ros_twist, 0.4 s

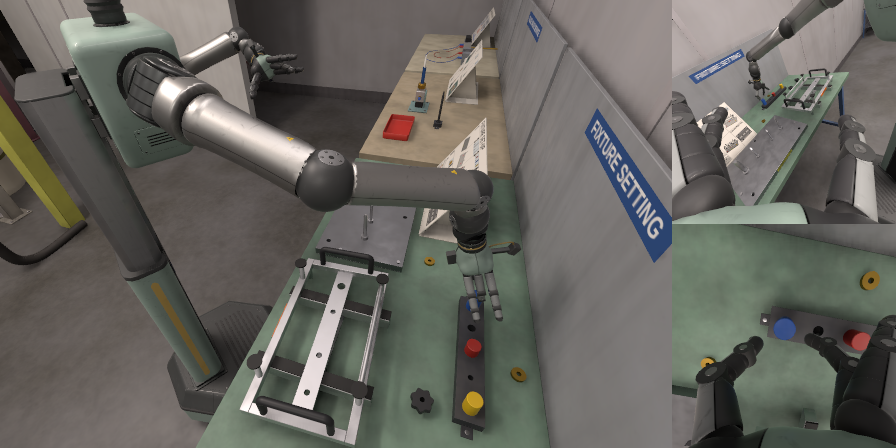R 543 -702 117, 23 -20 -95, -63 -77 1, 48, tips 0 -34 145, 23 101 130, 0 32 147, -23 98 133. L 440 88 429, -23 -96 -14, -87 27 -42, 126, tips 0 76 145, 23 -103 129, 0 -74 147, -23 -103 129. Base. Camera -30 -919 772, 43 62 -66, 81 -59 -2

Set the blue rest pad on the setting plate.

right_twist: {linear: {x: 0.016, y: -0.015, z: -0.085}, angular: {x: 0.00, y: 0.00, z: 0.00}}
right_gripper: {position: 0.035}
right_thumb: {thumb_x: 0.000, thumb_y: 0.020, thumb_z: 0.000}
right_index: {index_x: 0.000, index_y: 0.000, index_z: 0.000}
right_middle: {middle_x: 0.000, middle_y: -0.020, middle_z: 0.000}
right_ring: {ring_x: 0.000, ring_y: 0.000, ring_z: 0.000}
left_twist: {linear: {x: 0.000, y: 0.000, z: 0.000}, angular: {x: 0.00, y: 0.00, z: 0.00}}
left_gripper: {position: 0.126}
left_thumb: {thumb_x: 0.000, thumb_y: 0.000, thumb_z: 0.000}
left_index: {index_x: 0.000, index_y: 0.000, index_z: 0.000}
left_middle: {middle_x: 0.000, middle_y: 0.000, middle_z: 0.000}
left_ring: {ring_x: 0.000, ring_y: 0.000, ring_z: 0.000}
cmd_vel: {linear: {x: 0.000, y: 0.000}, angular: {z: 0.000}}
